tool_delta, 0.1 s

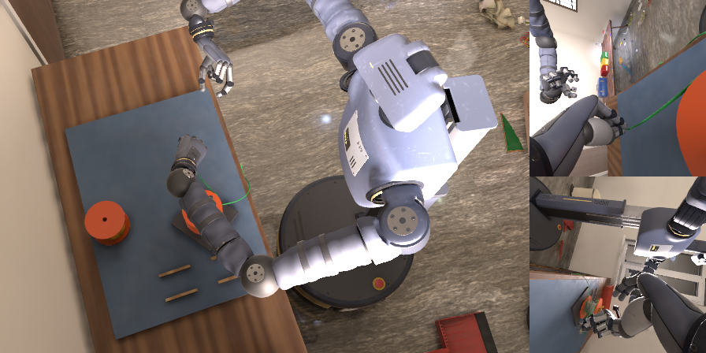R -130 1345 783, -28 53 -80, 93 -8 -37, 37, tips 15 21 124, 24 72 126, 6 73 126, -10 40 66, -22 39 60. L -208 1442 634, -47 79 38, -60 3 -80, 0, tips 17 -47 124, 25 -51 126, 7 -47 126, -10 -43 56, -22 -41 51. Base. Camera 2355, 1 93 36, 100 -1 0

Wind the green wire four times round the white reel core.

R500500500500500500499t500500500i500500500m500500499r500500500l500500500 L486539510494503491500t501480491i496512495m498511494r500500500l501500500 B500500500
